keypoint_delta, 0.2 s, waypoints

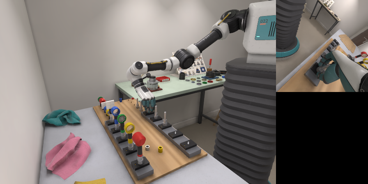R 46 397 815, 0 100 -1, 64 -1 -77, 19, tips 15 28 124, 24 62 125, 7 60 126, -10 41 66, -21 39 60. Base. Camera 459, -1 34 94, 100 4 0

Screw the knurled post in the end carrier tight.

R500499500503500498494501503t500500500i500496500m500500499r500500499l500500500
